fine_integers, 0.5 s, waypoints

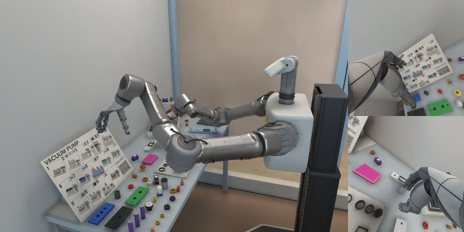R 675 -155 893, -1 -1 -100, 99 -12 -1, 47, tips 13 19 134, 26 82 135, 7 82 135, -11 43 71. L 743 301 1112, 0 0 -100, -100 0 0, 104, tips 9 10 133, 25 -112 135, 6 -113 135, -11 -113 131. Base. Camera 145 1240 1583, 31 -88 -36, -95 -31 -5
67477,-15492,89317,23476,20844,-182,4704,1341,1899,13384,2561,8207,13537,695,8237,13521,-1071,4339,7133,74317,30137,111173,22216,-22206,-40,10370,877,993,13309,2488,-11244,13485,650,-11259,13530,-1132,-11324,13129,0,0,0

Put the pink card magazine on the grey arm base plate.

74318,-758,83440,23312,21099,-27,4671,1289,1893,13380,2572,8284,13535,698,8207,13517,-1070,4347,7108,74299,30187,111193,22208,-22204,-35,10370,877,993,13308,2488,-11244,13485,650,-11259,13530,-1132,-11324,13128,0,17,3
